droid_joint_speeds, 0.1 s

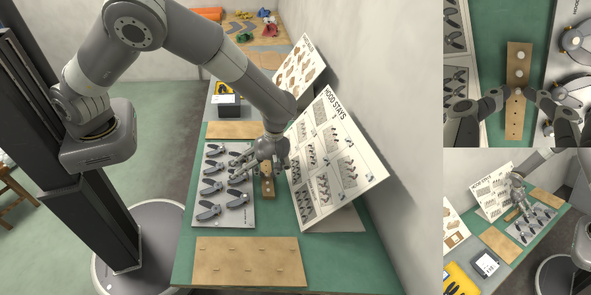R joints 46 48 33 101 -50 51 -167, 577 -192 847, -2 0 -100, -95 32 2, 19, tips 0 -22 176, 30 125 157, 0 20 178, -30 124 157. Torso joints 770. Base. Camera 307 -674 1485, 16 71 -68, 96 -27 -6

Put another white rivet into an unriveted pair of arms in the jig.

[0.00, 0.00, 0.00, 0.00, 0.00, 0.00, 0.00, 0.91, 0.000, 0.042, 0.000, 0.000, 0.000, 0.000, 0.000, -0.051, 0.001, 0.000, 0.000, 0.000, 0.000, 0.000, 0.000, 0.00]
